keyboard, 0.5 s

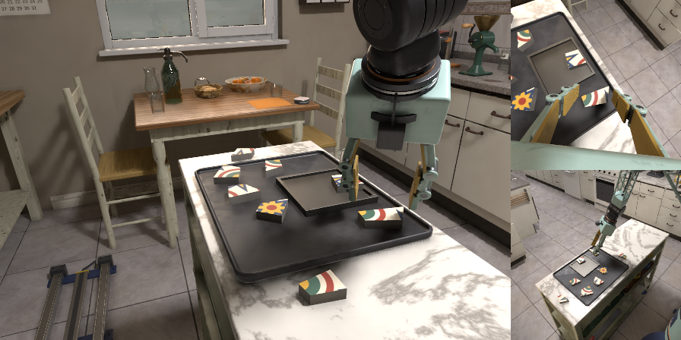R 212 295 558, 16 89 43, 94 0 -35, 87. Camera 365, -1 40 91, 100 4 0

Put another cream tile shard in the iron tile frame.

> f21
